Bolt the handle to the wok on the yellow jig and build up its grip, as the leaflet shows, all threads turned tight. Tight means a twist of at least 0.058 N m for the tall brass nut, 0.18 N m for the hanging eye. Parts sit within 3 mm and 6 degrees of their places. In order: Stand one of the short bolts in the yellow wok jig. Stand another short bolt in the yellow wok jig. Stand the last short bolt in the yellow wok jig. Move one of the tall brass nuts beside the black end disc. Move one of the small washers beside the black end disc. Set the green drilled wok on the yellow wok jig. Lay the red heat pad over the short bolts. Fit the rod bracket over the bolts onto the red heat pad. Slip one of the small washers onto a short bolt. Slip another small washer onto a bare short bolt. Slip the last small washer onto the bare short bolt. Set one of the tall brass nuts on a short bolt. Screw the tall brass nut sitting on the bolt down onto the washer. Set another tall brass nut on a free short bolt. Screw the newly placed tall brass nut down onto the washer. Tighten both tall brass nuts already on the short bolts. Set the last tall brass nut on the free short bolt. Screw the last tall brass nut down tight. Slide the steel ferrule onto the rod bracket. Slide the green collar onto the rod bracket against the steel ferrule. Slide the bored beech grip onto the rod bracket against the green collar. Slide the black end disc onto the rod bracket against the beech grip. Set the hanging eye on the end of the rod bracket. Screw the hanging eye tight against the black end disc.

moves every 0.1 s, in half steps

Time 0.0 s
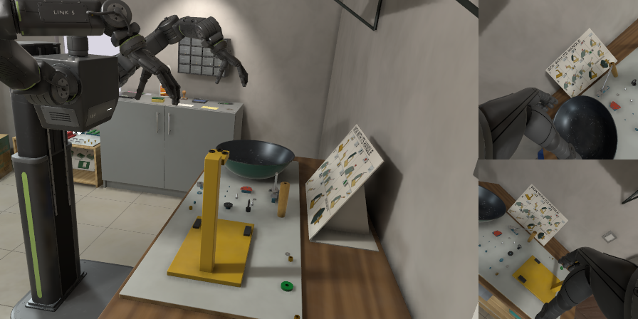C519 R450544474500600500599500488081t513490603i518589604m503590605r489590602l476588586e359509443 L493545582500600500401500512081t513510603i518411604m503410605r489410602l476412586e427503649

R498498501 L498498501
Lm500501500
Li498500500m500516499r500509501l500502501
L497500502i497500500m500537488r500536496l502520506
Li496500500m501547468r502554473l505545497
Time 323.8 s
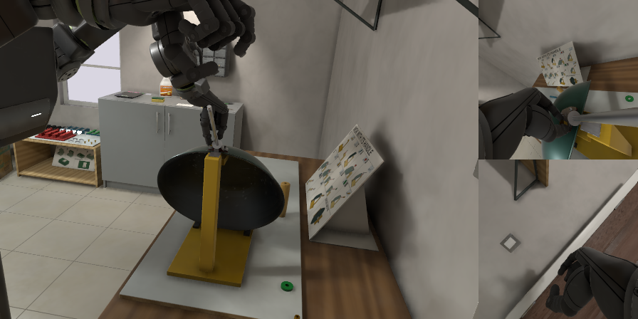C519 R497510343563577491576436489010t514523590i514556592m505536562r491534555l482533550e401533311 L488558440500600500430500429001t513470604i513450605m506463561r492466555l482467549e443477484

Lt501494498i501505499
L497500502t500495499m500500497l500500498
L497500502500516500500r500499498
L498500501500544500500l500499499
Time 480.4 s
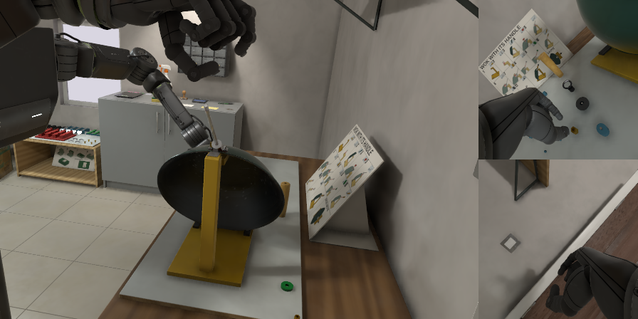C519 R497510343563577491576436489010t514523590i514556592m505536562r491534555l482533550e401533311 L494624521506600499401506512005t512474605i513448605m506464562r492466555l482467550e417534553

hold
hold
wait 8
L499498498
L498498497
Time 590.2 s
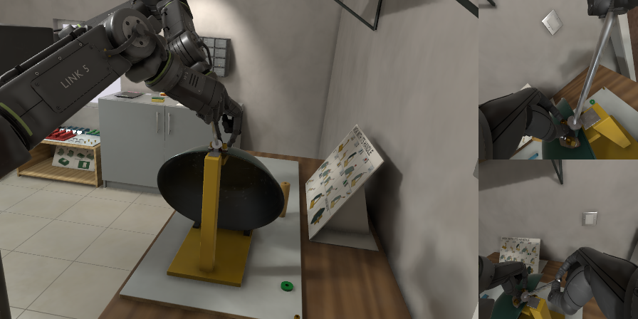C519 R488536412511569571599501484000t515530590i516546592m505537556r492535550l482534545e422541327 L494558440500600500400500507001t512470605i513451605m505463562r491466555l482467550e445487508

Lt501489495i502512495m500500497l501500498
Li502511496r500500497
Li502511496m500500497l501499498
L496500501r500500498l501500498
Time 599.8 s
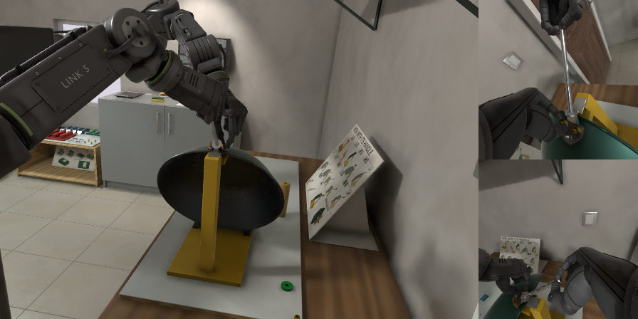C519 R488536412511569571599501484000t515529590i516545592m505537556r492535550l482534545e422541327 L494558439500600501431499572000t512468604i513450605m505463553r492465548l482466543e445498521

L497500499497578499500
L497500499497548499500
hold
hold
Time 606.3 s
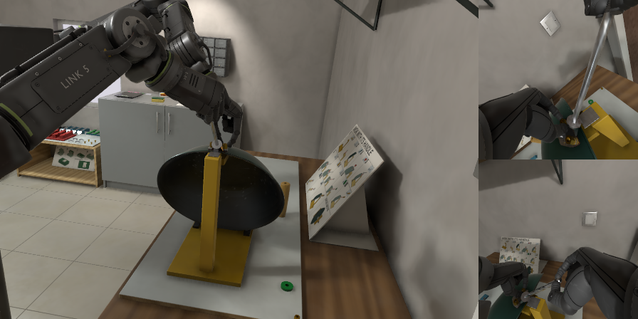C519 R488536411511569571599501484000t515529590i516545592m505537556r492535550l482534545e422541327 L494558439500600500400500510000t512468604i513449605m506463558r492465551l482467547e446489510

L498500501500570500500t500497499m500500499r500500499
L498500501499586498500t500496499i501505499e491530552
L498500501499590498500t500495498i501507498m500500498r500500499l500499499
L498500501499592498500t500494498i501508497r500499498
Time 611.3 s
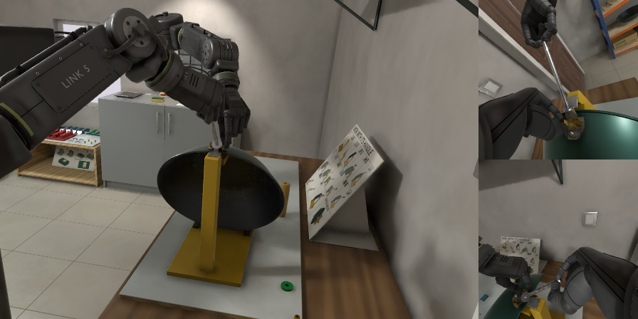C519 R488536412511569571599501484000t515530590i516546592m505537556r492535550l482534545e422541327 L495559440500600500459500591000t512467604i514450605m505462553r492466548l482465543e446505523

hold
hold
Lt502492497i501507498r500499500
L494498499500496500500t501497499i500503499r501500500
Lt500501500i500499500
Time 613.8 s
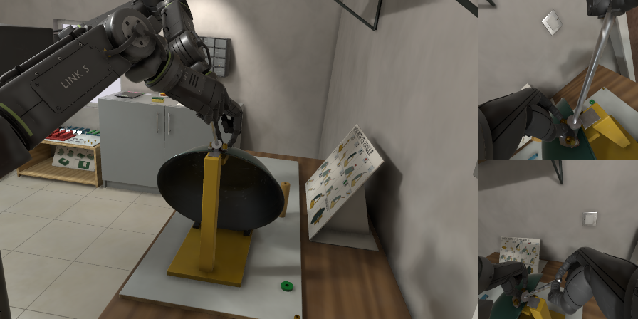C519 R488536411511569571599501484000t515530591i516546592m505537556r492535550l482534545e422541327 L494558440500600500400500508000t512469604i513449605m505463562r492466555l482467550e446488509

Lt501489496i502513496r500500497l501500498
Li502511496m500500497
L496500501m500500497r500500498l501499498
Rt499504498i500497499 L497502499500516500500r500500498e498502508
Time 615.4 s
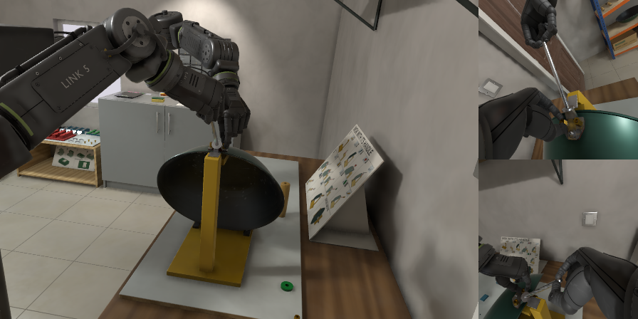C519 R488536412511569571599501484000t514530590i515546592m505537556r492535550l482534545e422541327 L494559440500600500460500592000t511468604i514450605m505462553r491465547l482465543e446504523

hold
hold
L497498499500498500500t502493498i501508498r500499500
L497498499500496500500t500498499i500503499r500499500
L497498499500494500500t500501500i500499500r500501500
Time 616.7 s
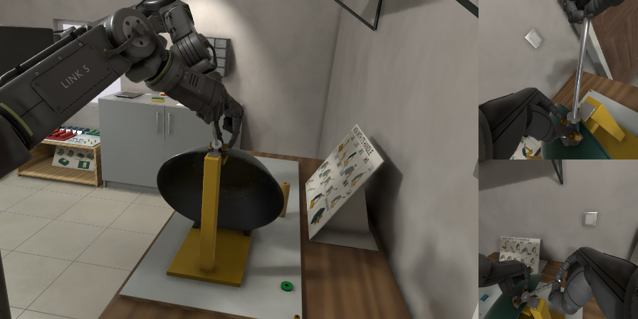C519 R488536412511570571599501484000t514530590i515546592m505537556r492535550l482534545e422541327 L494558440499600500404499527002t511470604i514448605m505462553r492465547l482465542e445490513

Li500501499
hold
hold
hold
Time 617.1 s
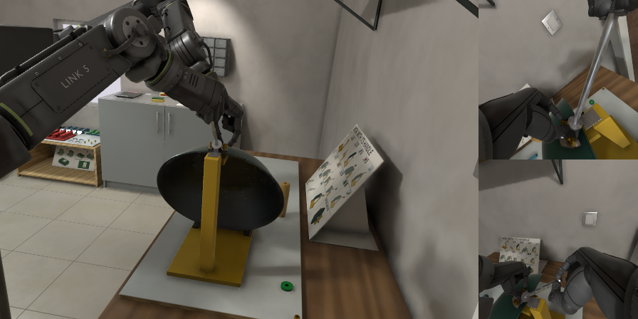C519 R488536412511570571599501484000t514530590i515546592m505537556r492535550l482534545e422541327 L494558440500600500400500508002t511470604i514449604m505462553r492465547l482465542e446488509

L497502499t502501500i499499501m500501510r500501509l501502508
Li500501501
Li500502501
L498502501500504500500i500505500r500500502
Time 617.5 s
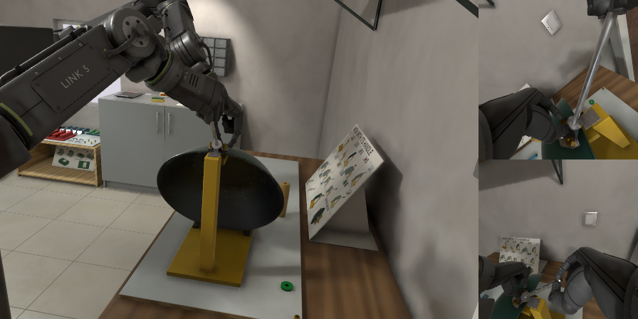C519 R488536412511569571599501484000t514530590i515546592m505537556r492535550l482534545e422541327 L494558439500600500400500508002t513471604i513449606m505464562r492466555l482467550e446488509

L498500501500530500500t500501500i500505500
L497500502500558500500t500499500i500503499
L497500502500580500500t500494499i501506498m500500499r500500499l500500499e491528552
L497500502499588498500t501490497i502510496m500500497r500500497l500500498
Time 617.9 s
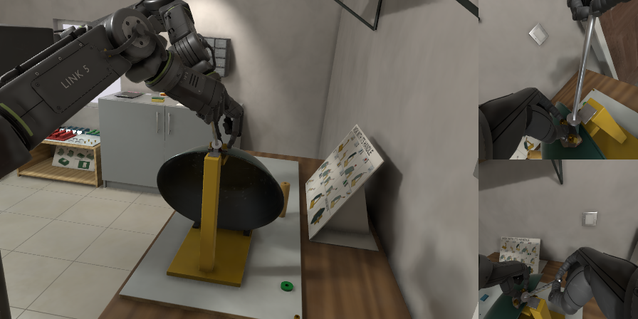C519 R488536411511569571599501484000t514530590i515546592m505537556r492535550l482534545e422541327 L494559439499600500404499528002t513471604i513450606m505463563r492466555l482467550e445491515

L497498499499592498500t501489496i502513495
L497498499499592498500m500500497l501500498
L497498499499592498500i502514495m500500497r500500498l501500498
L497498499497588499500i502513496r500500498
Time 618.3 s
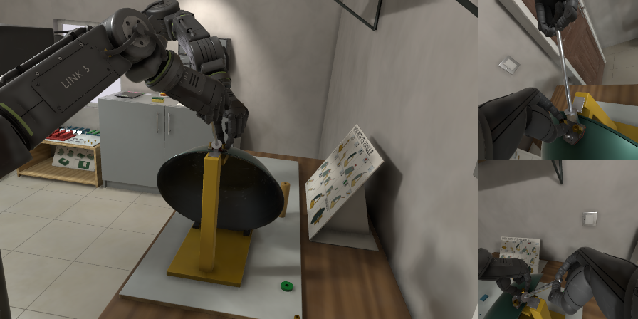C519 R488536412511569571599501484000t514530590i515546592m505537556r492535550l482534545e422541327 L494559439500600501436499577000t513469604i513451605m505463559r492466552l483467548e445498522

L497498499497564499500m500500497r500500498l500500498
hold
L496498501m500500497r500500498l500500498
hold
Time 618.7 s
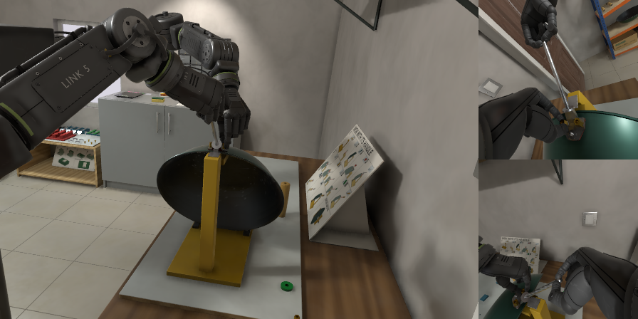C519 R488536412511570571599501484000t514530590i515546592m505537556r492535550l482534545e422541327 L495559439500600500460500592000t513469604i513451606m506463556r492466550l482467546e446505523

hold
Li502513495m500500498r500499498l500499498
Lt500495499i501506498m500500499r500500499l500500499
L496498501502498499500t500501500i500500501m500500501r500500501l500500501
Rt501503499i501497498 L496496501502496499500i500499500
L497496499502494499500t500502500i500499500m500500501r500500501l500500501
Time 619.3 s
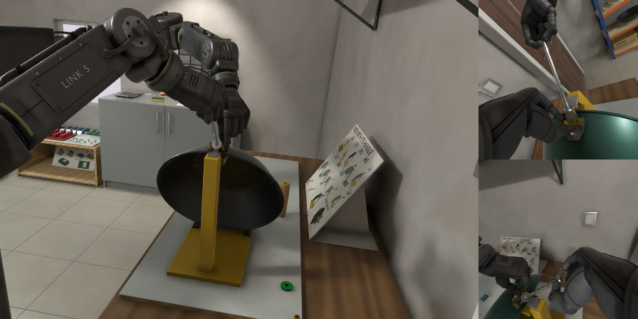C519 R488536412511569571599501484000t514530590i515546592m505537556r492535550l482534545e422541327 L494559439500600500459500591001t513470604i513449607m506463554r492466549l482467545e446504523

L497498499500474500500t500502500i500499499e494472492
L498498501500438500500
L497498502500406500500t501500500
L496496501500388500500t500499500e496444462
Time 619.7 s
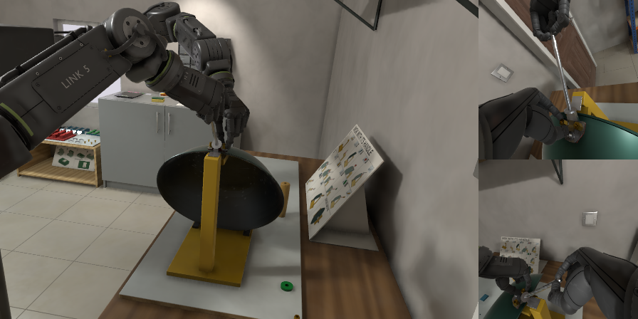C519 R488536412511570571599501484000t515530590i516546592m505537556r492535550l482534545e422541327 L494559440500600501435499576004t513472604i513448606m506463555r492466550l482467545e444497521

L497496499499384498500
L500496500499380498500
L500498500498400497500
L497498499499438498500
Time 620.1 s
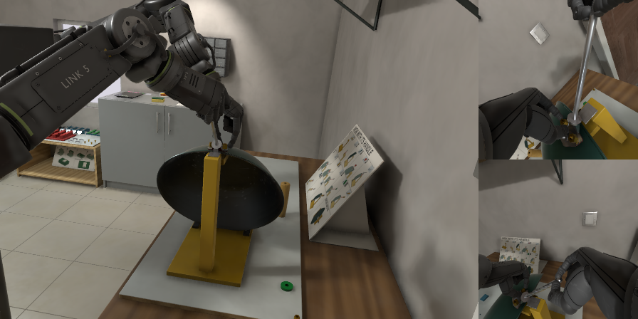C519 R488536412511569571599501484000t515530590i516546592m505537556r492535550l482534545e422541327 L494558440499600500404499527003t513471604i513448606m506463555r492466550l482467545e446491512

L497498499i500499500m500500502r500500502l500500501
L498498501500492500500t500501500
L498498501i500500499m500501503l500501503
Lm500501503r500500502
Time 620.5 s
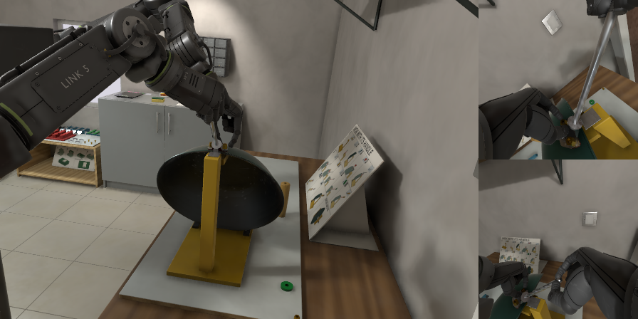C519 R488536412511569571599501484000t515530590i516546592m505537556r492535550l482534545e422541327 L494558440500600500400500508004t513472604i513448605m506464558r492466552l482467547e446490510

Lt500499501i500504500m500500505r500500504l500500504
Lt500497500
L498500501t500496500i500504500
Lt500495500i501504500
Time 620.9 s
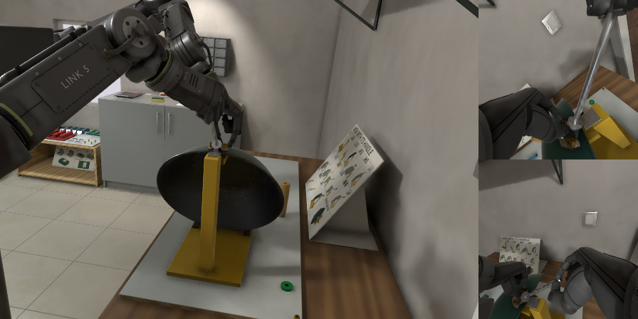C519 R488536411511569571599501484000t515530590i516546592m505537556r492535550l482534545e422541327 L494558439500600500400500508001t513470605i513450606m506463562r492467555l482467550e446490510

Lt500497499i501505498l501500500
Lt501492497i502509497m500500499r500499498l501500498
Lt501488495i502513495m500500497r500500497
hold
Lm500500497r500500498l500500498
Lm500500497r500500498
L497500499500504500500r500500498l500500498
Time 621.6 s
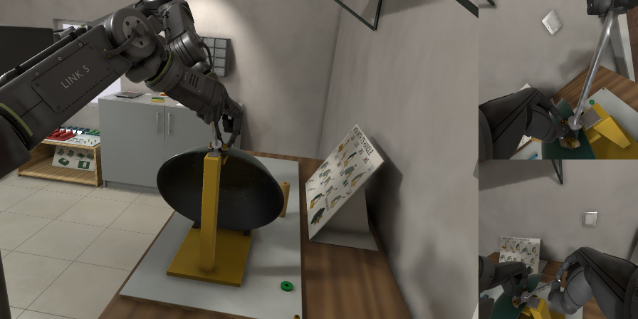C519 R488536411511569571599501484000t515530590i516546592m505537556r492535550l482534545e422541327 L494558439500600500400500508000t513469604i513452605m506463558r492466552l482467547e446490510

L497500499500530500500e495506518
L497500499500558500500m500500497r500500498l500500498
L497500502500580500500
L497500502500590500500
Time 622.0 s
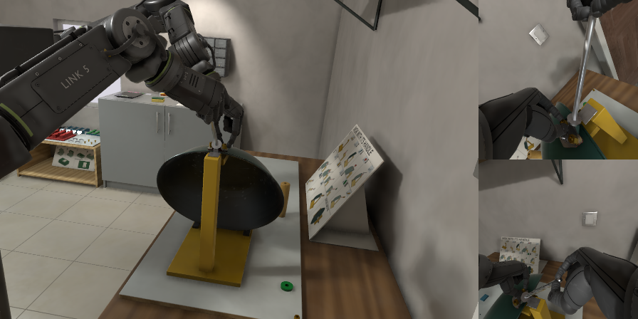C519 R488536412511569571599501484000t515530590i516546592m505537556r492535550l482534545e422541327 L494559439499600500406499534000t513469604i513451606m506463555r492466550l482467545e445492515

L498500501499592498500m500500498r499499498l500499498e496536544
L497500499499592498500
L497500499499592498500
L497498499499588498500
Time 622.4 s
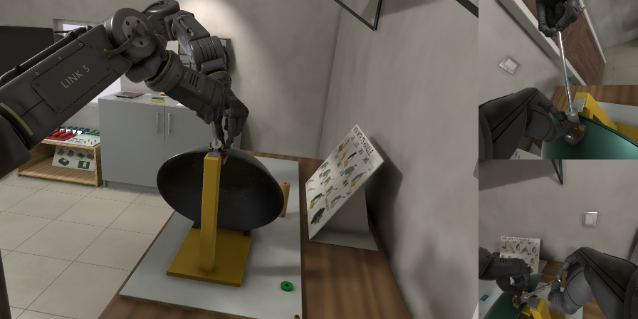C519 R488536412511569571599501484000t515530590i516546592m505537556r492535550l482534545e422541327 L494559439500600501431499573000t513469604i513451606m506463553r491466548l482466544e445499522

L497498499497564499500
Lm500499499r500499499l500499499
hold
hold
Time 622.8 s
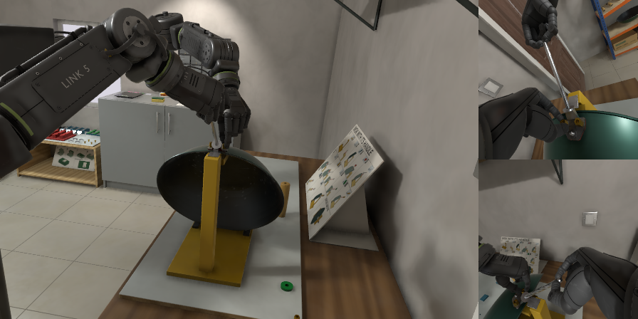C519 R488536412511570571599501484000t515530590i516546592m505537556r492535550l482534545e422541327 L495558439500600499460501592000t514469604i513451606m506462552r491465547l482465543e446505523

hold
hold
L496500501502498499500t499495499i501507498
Lt499500500i500501500
L496498501502496499500t500501500i500499500
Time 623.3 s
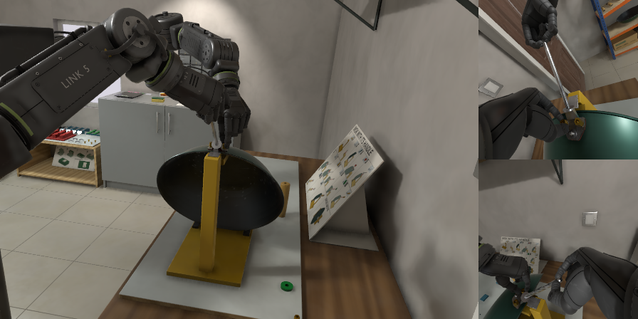C519 R488536412511569571599501484000t515530590i516546592m505537556r492535550l482534545e422541327 L495558439500600500459500591001t514470604i513450606m506462552r492465547l482465543e446505523

L496496501500488500500t500501500i500499500
L497498499500456500500t500502500i500499500
L497498499501420502500e488434474
L497498499500396500500i500499499
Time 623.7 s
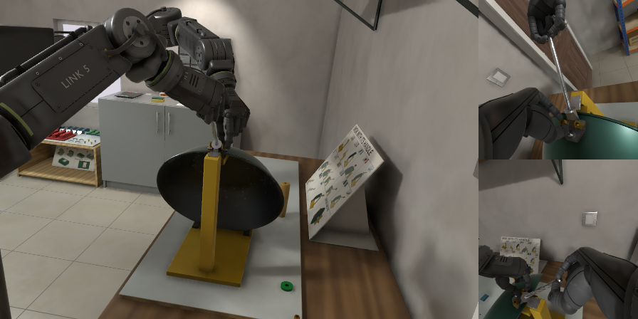C519 R488536412511569571599501484000t515530590i516546592m505537556r492535550l482534545e422541327 L494559439499600500441499581004t513472604i513448606m506462552r492465547l482465543e445500522

L496496501500386500500t501500500
L497496499499382498500
L498496501501386497500e510452421
L500496500501418497500i500501500
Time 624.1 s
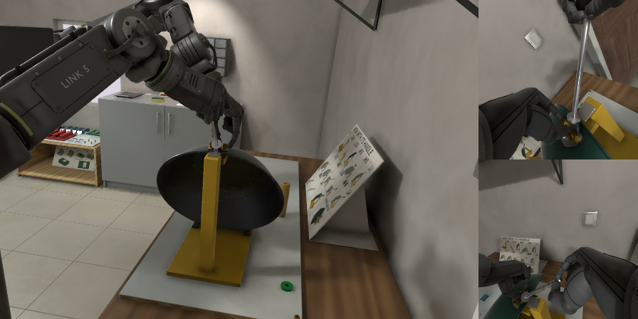C519 R488536412511569571599501484000t515530590i516546592m505537556r492535550l482534545e422541327 L494558439499600500406499535005t514472604i513447605m506462552r492465547l482465543e445489513

L498498501501456497500
L498498501t499500500m500501504r500500503l500501503
Lt499501500m500503505r500501503
Lm499500505r500501506l501502505
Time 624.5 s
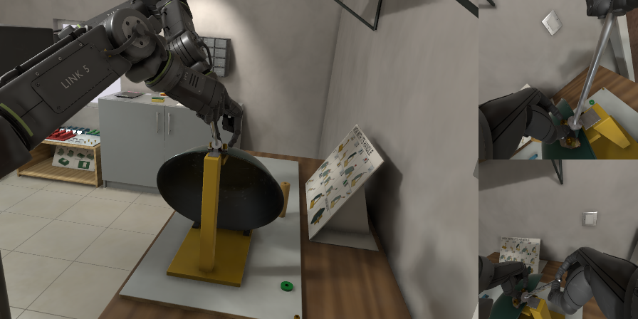C519 R488536412511569571599501484000t515530590i516546592m505537556r492535550l482534545e422541327 L494558439500600500400500508004t514472604i513448605m506463555r492465549l481466545e445487508

Lt499501500m499500503l500501502
Lt499496500i500505500m499499506r500500505l501501504
Lm500500505r500500503
L498500501t500495500i501505500
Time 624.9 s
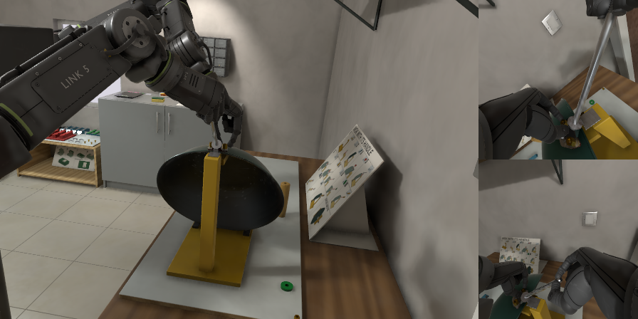C519 R488536412511569571599501484000t515530590i516546592m505537556r492535550l482534545e422541327 L494558439500600500400500508002t513471605i513450606m505463561r492466555l482467549e445487508

Lt500498499
Lt500494497i501507497m500500499r500500499
Lt501489496i502512495m500500497r500500497l500500498
Lt501488496i502512495
L497500499m500500497l501500498
L497500499500516500500m500500497r500500498l501500498
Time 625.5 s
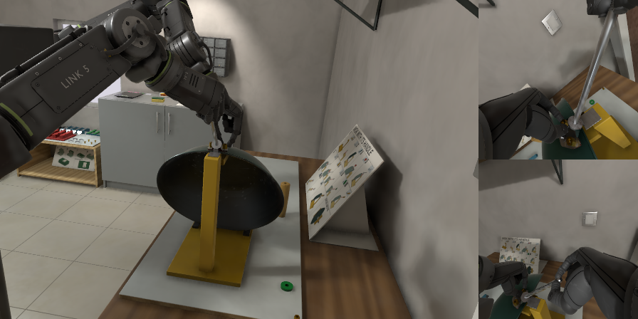C519 R488536412511569571599501484000t515530590i516546592m505537556r492535550l482534545e422541327 L495558440500600500400500508000t512470604i513452605m505463559r492466553l482467548e445487508

L497500499500544500500r500500498
L497500499500570500500t502489496m500500497r500500498l500500498
L497500499500586500500e492530553
L497500499499592498500t502490497m500500498r500500498l500500498
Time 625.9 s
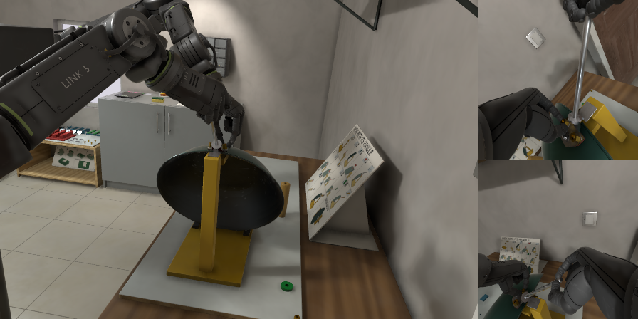C519 R488536412511569571599501484000t515530590i516546592m505537556r492535550l482534545e422541327 L495558440500600500406500533000t512469604i513451605m505463556r492466551l482467546e444491515

L496500498499592498500m500500498r500500498
L496498498499592498500
L496498498499592498500
L497498499497578499500m500499498r500499499l500499499
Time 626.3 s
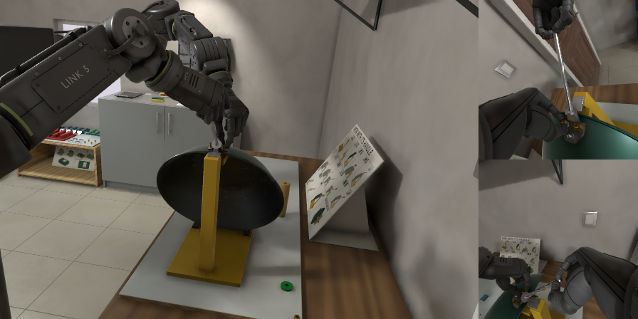C519 R488536412511569571599501484000t515530590i516546592m505537556r492535550l482534545e422541327 L494559439500600501436499577000t513469604i513451605m505463554r492466549l482467544e445499522

hold
L497500499497522499500t499494498i502509497
Lt497497499i501506498m500500501r499499500l500499500
L494498499500502500500t497496499i501507498
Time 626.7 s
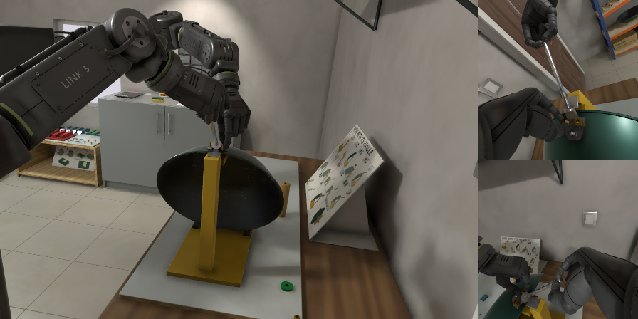C519 R488536412511569571599501484000t515530590i516546592m505537556r492535550l482534545e422541327 L495559439500600499460501592000t515469604i513451605m505462553r492465548l482466543e446504523

Lt497494498i501508497
Lt498496499i501506499m500501501l500500501
Lt499497499i501505499
Lt500499500i500502500m500500501
L498498501502496499500t500501500i500500499m500499499l500500499
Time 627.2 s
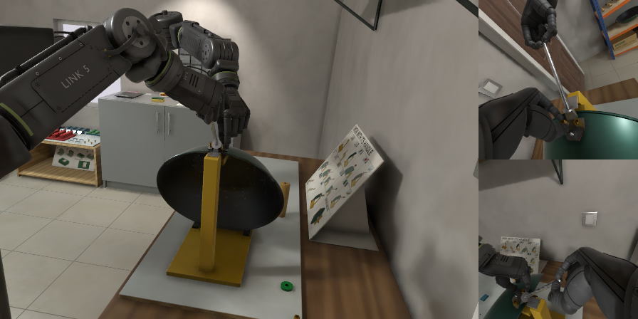C519 R488536412511569571599501484000t515530590i516546592m505537556r492535550l482534545e422541327 L494558439500600500460500592001t514470604i513450606m505463555r491465548l482465544e446504523

Lt500502500i500499499
L498498501500488500500t500502500i500499500
L497496499500456500500i500499500e491458487
L496498501500422500500e487440477
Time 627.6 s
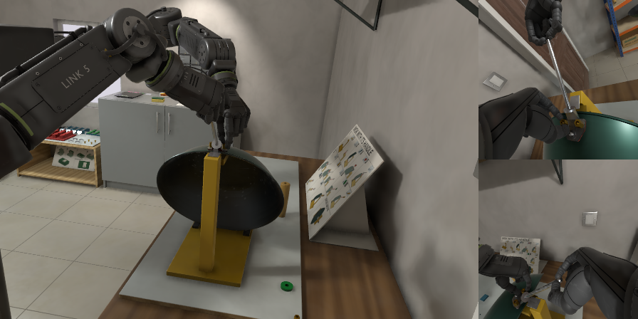C519 R488536412511570571599501484000t515530590i516546592m505537556r492535550l482534545e422541327 L495558439500600500447500585004t514472604i513448606m505462553r491465548l481465543e445502523

L496498501500396500500t500501500m500501503r500500502l500500501e492438467
L497498499500384500500t499501500r500500503l500500503
L500496500499380498500
L500496500499386498500i500501500m500500502
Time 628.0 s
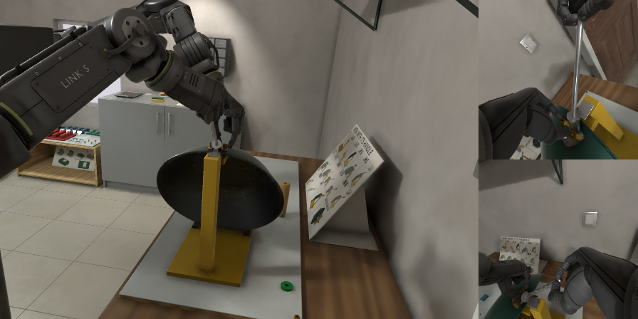C519 R488536412511569571599501484000t515530590i516546592m505537556r492535550l482534545e422541327 L494558440499600500406499535005t513473604i513447606m506463556r491465551l481465546e445492516

L498496501499418496500r500500501e511472440
L497498499501456497500m500500504r500500502l500500501
Lm500500504l501502503
Lm500501503
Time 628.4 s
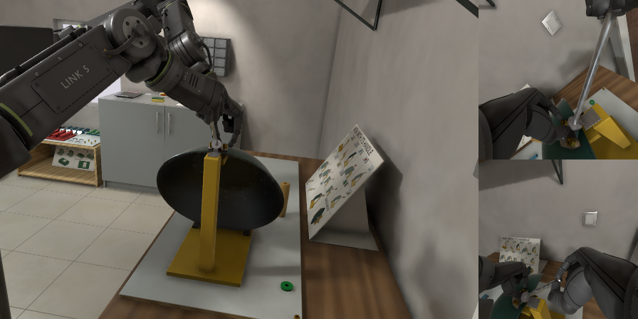C519 R488536412511569571599501484000t515530590i516546592m505537556r492535550l482534545e422541327 L494558439500600500400500508004t513473604i513448606m506463560r491465553l481467548e446488509

L498498501m500500502r500500501l501501502
Lr500500501
Lt499495500i500506500m500500501r500501502l501500501
L497500502
Li501507500l500500501
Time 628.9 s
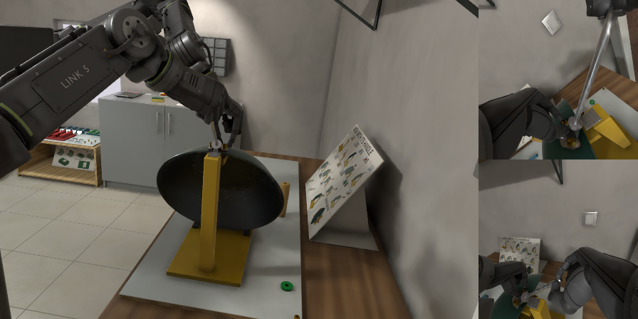C519 R488536412511569571599501484000t515530590i516546592m505537556r492535550l482534545e422541327 L494558439500600500400500508001t513471605i513450606m506463562r491466555l482467550e446488509

Lt501497499i501505498
Lt501493497i502510496m500500499r500500499l500500499
Lt501488495i502513494m500500497r500500497l501500498
L497500499i502513495
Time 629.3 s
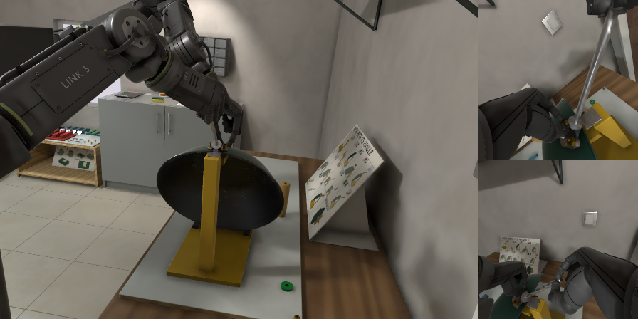C519 R488536412511569571599501484000t515530590i516546592m505537556r492535550l482534545e422541327 L494558440500600500400500508000t513470604i513452606m506463560r491466553l482467549e446488509

L497500499m500500497l501500498
L497500499500516500500m500500497r500500498l501500498
L497500499500544500500t501493498i501509497r500500498
L497500499500572500500t501496499i501506498m500500497r500500498l500500498
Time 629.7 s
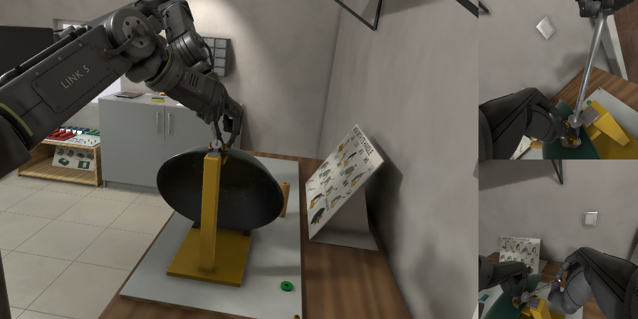C519 R488536412511569571599501484000t515530590i516546592m505537556r492535550l482534545e422541327 L494558440500600501402500522000t512469604i513451606m506463557r491466551l483467547e445489511

L497500499500586500500i501507498r500500498e491530552
L497500499499590498500t501495499i502509497r500499498
L496500498499592498500t501494498i502511496m500499499l500499499
L496500498497592499500t501493498i502512496m500499498r500499498l500499499
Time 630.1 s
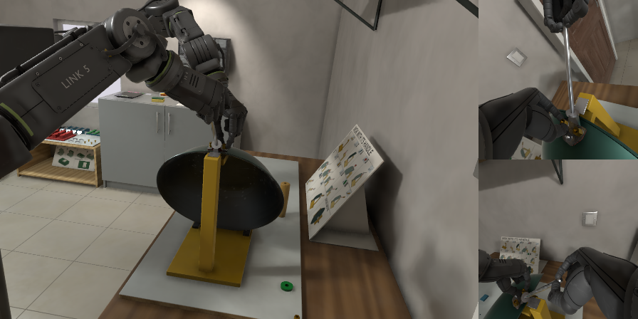C519 R488536412511569571599501484000t515530590i516546592m505537556r492535550l482534545e422541327 L494559439500600501422499563000t513469604i513451606m506463555r492465549l482467545e444495519

L497498499497592499500t501492497i502513495l500499498
L498498501497576499500t501490497i502514495r500499498
L498498501499548498500m500500499l500499499
Ll500499499
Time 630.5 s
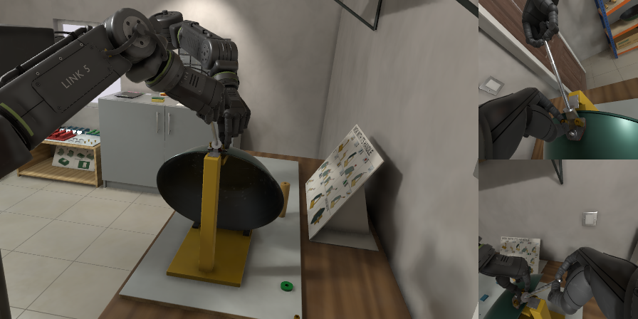C519 R488536412511570571599501484000t515530590i516546592m505537556r492535550l482534545e422541327 L495559439500600500457500590000t515469604i513451606m506462553r492464547l482466543e446504523

L496498501500508500500t498494498i502510497
Lt497497499i501507498m500500501
Lt497496499r500500501l501500501
Li502510496
Lt498496498i501508497l500500501
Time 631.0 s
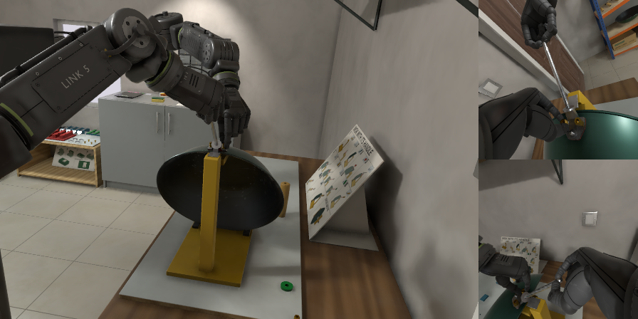C519 R488536412511569571599501484000t515530590i516546592m505537556r492535550l482534545e422541327 L495559439500600500460500592001t514470604i513451606m506462554r492464548l482465544e446505523

Lt500498499i501503499l500500499
Lt500501500i500499500r500500499
Li500499500l500500499
Lt500502500i500498500m500500499
Lt500503500i500498500
hold
Lt500501500
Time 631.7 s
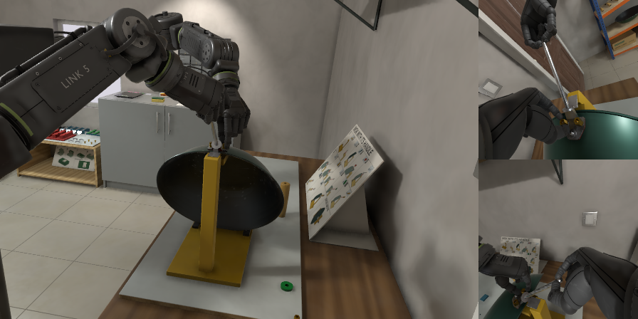C519 R488536412511569571599501484000t515530590i516546592m505537556r492535550l482534545e422541327 L494559439500600500460500592005t514472604i513447606m506462553r492464547l481465543e446505523

hold
hold
hold
hold
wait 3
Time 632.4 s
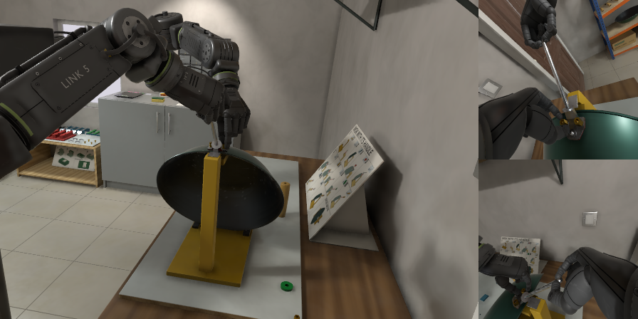C519 R488536412511569571599501484000t515530590i516546592m505537556r492535550l482534545e422541327 L494559439500600500460500592005t514472604i513447606m506462553r492464547l481465543e446505523

Rt501504498
hold
hold
L497500499498486504500
L497500499496472508500e497482495
